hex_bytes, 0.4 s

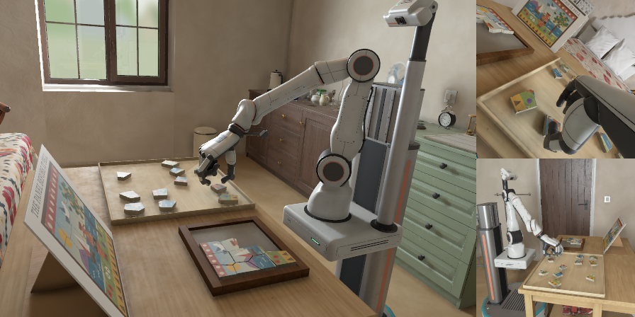R -49 492 1259, -4 100 -1, -82 -4 -58, 26, tips 24 33 154, 23 99 156, 9 62 105, -14 57 94, -30 56 84. Base. Camera 529, 2 30 96, 100 -7 0

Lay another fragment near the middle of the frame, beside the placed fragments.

70F70A83F80C8206F8CFB800800800800800800800800800800800800800800800800800800
